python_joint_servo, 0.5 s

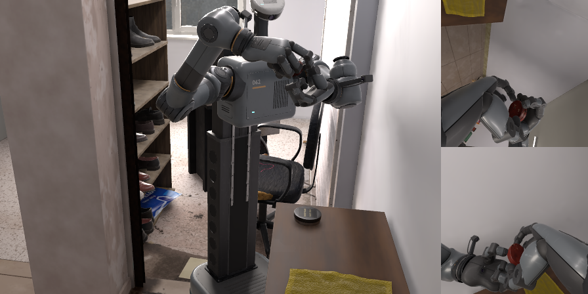R joints 61 69 -4 83 96 -77 26, 642 -315 1394, 18 65 -74, 94 11 32, 21, tips 18 20 108, 26 70 109, 6 46 64, -13 42 57. L joints 87 -2 -24 47 120 -36 98, 636 -320 1402, -15 -66 73, -35 73 59, 19, tips 16 -22 108, 26 -70 110, 6 -45 63, -14 -43 57. Torso joints 689. Camera 1451 -1014 1631, -80 48 -37, 51 86 1
right.servo_j([1.059, 1.197, -0.074, 1.451, 1.680, -1.337, 0.456])
right.gripper.move(0.021)
right.move_thumb(0.018, 0.020, 0.108)
right.move_index(0.026, 0.070, 0.109)
right.move_middle(0.006, 0.046, 0.064)
right.move_ring(-0.013, 0.042, 0.057)
left.servo_j([1.516, -0.029, -0.424, 0.824, 2.092, -0.625, 1.704])
left.gripper.move(0.019)
left.move_thumb(0.016, -0.022, 0.108)
left.move_index(0.026, -0.070, 0.110)
left.move_middle(0.006, -0.045, 0.063)
left.move_ring(-0.014, -0.043, 0.057)
torso.move(0.689)

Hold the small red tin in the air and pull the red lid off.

right.servo_j([1.068, 1.201, -0.071, 1.441, 1.683, -1.348, 0.452])
right.gripper.move(0.006)
right.move_thumb(0.018, 0.026, 0.106)
right.move_index(0.026, 0.065, 0.107)
right.move_middle(0.006, 0.045, 0.063)
right.move_ring(-0.013, 0.042, 0.056)
left.servo_j([1.515, -0.028, -0.426, 0.827, 2.092, -0.623, 1.707])
left.gripper.move(0.004)
left.move_thumb(0.021, -0.046, 0.098)
left.move_index(0.024, -0.047, 0.098)
left.move_ring(-0.013, -0.043, 0.057)
